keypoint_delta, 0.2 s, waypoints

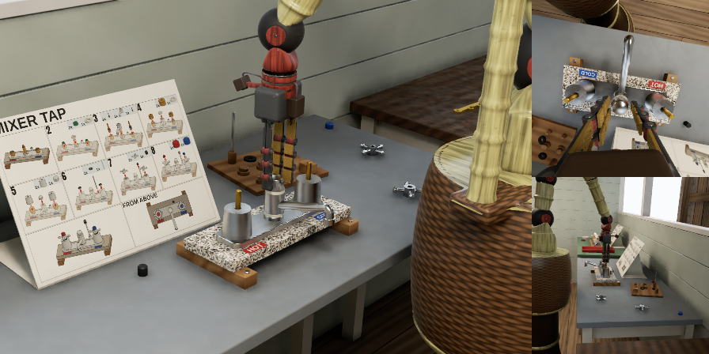R 46 664 1530, 1 100 0, -51 0 -86, 41. Base. Camera 810, 2 40 92, 100 -4 0

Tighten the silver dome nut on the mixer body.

R500500500480499466520499535 B500500500
